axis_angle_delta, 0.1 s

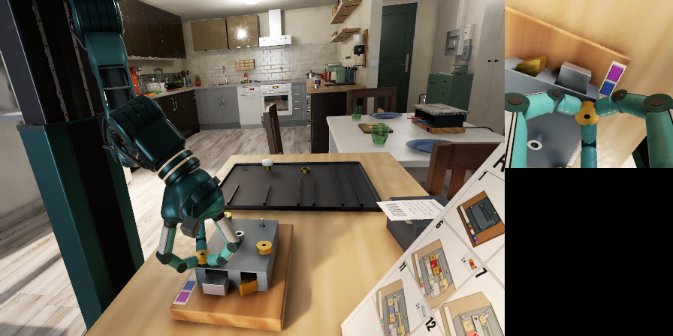R 474 -306 860, 0 1 -100, -100 2 0, 17, tips 0 -19 135, 13 8 134, -15 9 135. Base. Camera 698 -647 1154, -32 89 -33, 95 32 -7

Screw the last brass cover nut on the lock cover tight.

position: 0.3 -0.1 0.1; rotation: -0.10 -0.03 -1.00 7.0; gripper: 0.3; thumb: 0.0 1.8 -1.3; index: -2.2 -1.3 -2.0; middle: 2.4 -1.3 -2.1
base: 0.0 0.0 0.0
